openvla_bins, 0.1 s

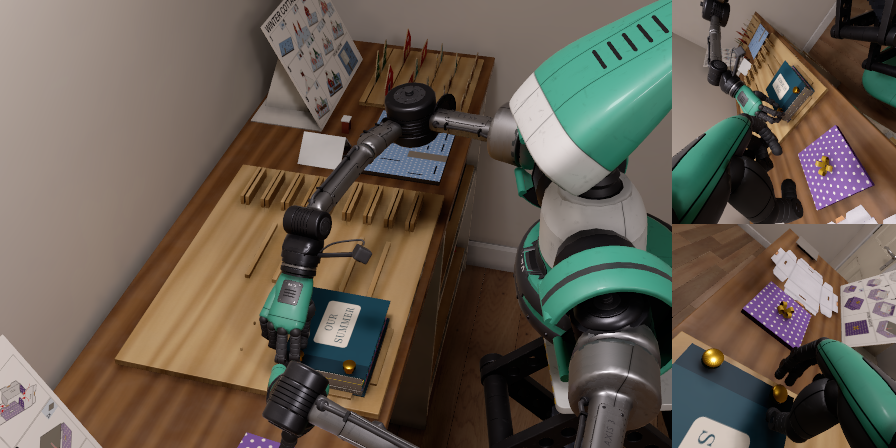R -65 216 1458, 1 80 60, -33 57 -76, 34, tips 15 22 124, 24 71 125, 6 71 125, -10 40 66, -21 40 59. L -56 274 1146, -29 71 64, -28 58 -77, 18, tips 17 -23 107, 17 -70 108, 6 -44 74, -10 -40 66, -21 -39 59. Base. Camera 1923, 0 -80 -60

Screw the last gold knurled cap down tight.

128 123 124 129 128 128 92 128 128 128 128 128 128 128 128 128 128 128 128 128 128 128 128 128 128 128 128 128 49 128 128 128 128 128 128 128 128 128 128 128 128 128 128 128 128 128 128
